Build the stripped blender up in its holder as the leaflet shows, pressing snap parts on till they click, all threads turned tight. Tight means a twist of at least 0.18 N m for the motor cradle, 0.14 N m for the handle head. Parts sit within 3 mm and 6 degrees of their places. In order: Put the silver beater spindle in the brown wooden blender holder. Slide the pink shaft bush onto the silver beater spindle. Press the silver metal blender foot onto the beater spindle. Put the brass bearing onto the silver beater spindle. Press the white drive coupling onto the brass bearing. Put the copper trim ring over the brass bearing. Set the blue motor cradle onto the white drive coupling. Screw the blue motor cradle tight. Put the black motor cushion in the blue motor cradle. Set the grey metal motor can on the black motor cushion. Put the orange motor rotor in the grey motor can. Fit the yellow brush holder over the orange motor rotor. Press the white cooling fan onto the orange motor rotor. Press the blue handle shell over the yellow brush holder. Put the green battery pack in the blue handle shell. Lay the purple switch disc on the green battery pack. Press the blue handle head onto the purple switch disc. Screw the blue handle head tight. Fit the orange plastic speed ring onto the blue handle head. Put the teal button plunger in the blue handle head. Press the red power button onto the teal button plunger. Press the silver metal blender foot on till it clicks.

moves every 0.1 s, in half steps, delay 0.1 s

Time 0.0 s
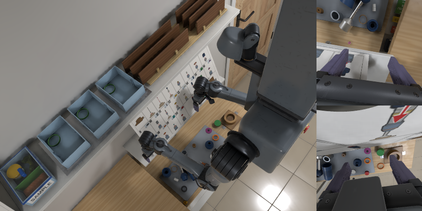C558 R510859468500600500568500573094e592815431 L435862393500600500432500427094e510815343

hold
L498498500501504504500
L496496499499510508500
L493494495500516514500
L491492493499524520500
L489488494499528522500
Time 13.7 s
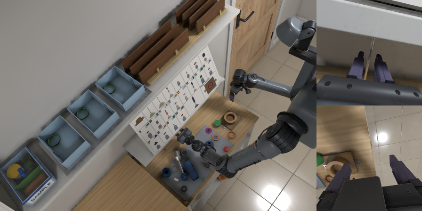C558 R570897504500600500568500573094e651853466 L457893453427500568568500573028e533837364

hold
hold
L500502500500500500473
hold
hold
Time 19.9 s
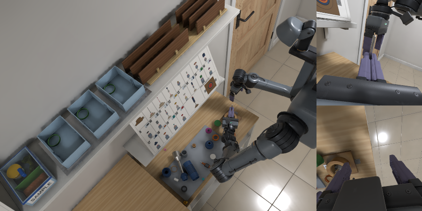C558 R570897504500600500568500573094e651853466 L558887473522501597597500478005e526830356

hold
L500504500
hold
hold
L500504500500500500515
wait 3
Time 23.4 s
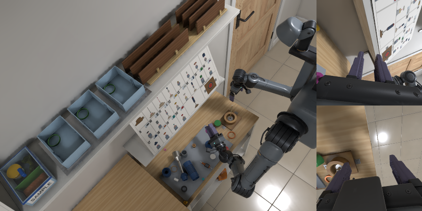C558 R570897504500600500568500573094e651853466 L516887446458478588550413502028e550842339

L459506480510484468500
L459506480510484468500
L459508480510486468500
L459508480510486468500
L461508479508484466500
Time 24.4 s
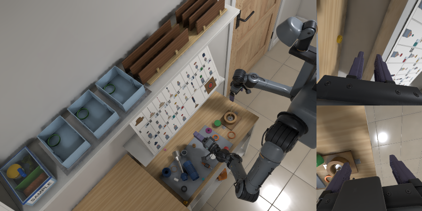C558 R570897504500600500568500573094e651853466 L494891434428500569490401489028e552840333

L464510481509486466500
L464508481509486466500
L461508479508486468500
L463510479508486468500
L464510481510486468500
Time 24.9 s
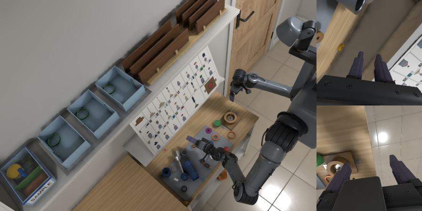C558 R570897504500600500568500573094e651853466 L483893429421518559462411476028e550837329

L464508481510484468500
L466508480509484466500
L466510480509486466500
L466510480510486468500
L466510480510486468500
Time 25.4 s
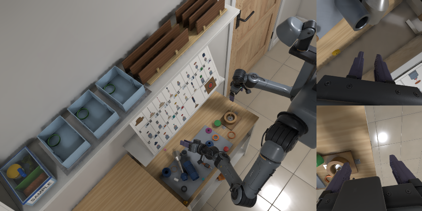C558 R570897504500600500568500573094e651853466 L474896423422537551441429461028e546832325

L466510482509486466500
L466508480508486466500
L466508482508486468500e475478493
L468508481510486468500
L468508481509486466500
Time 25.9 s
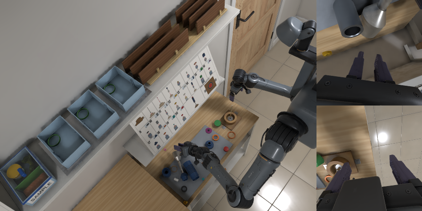C558 R570897504500600500568500573094e651853466 L464898418430556545429454447028e541827323

L466508482509486466500
L467508483509486466500
L470508485510486468500
L471508482510484468500
L474506485509486470500
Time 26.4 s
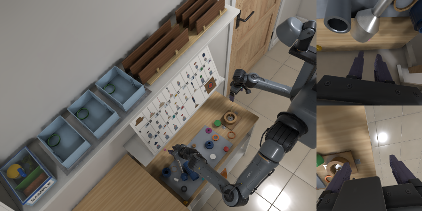C558 R570897504500600500568500573094e651853466 L455901413444572542427483433028e536825325

L478504488507490475500
L486504493505494485500
hold
hold
hold
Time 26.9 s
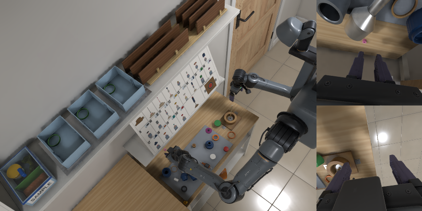C558 R570897504500600500568500573094e651853466 L450902410455578542432500427028e533825329

hold
L495510509
L490524517
L484538528499502498500
L478546535
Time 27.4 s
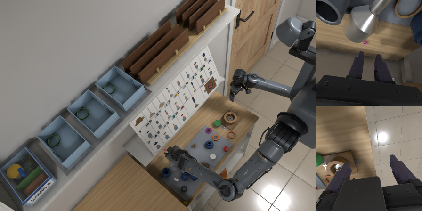C558 R570897504500600500568500573094e651853466 L449906413455579542431500427028e532827332

L477548538
L481546536
L485538526
L488528518
L490522513
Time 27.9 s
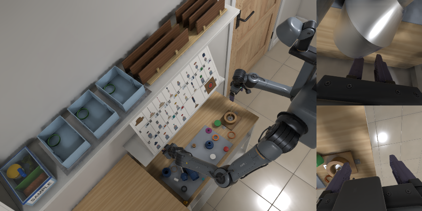C558 R570897504500600500568500573094e651853466 L443918422456579542431500428028e529832349

L493520514
L492516512
L495510509
L497504503
hold
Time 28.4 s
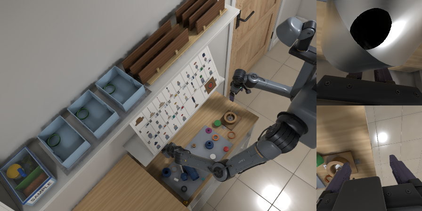C558 R570897504500600500568500573094e651853466 L441922425455579542431500428028e528833357

hold
L501500502500500500472
hold
L500500500
hold
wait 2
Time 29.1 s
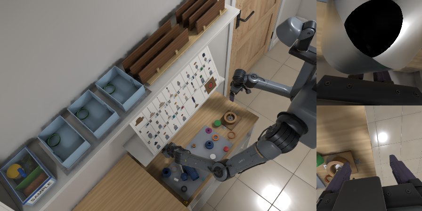C558 R570897504500600500568500573094e651853466 L441922425455579542431500428017e528833357

hold
hold
L502490495
L509480490
L516468480
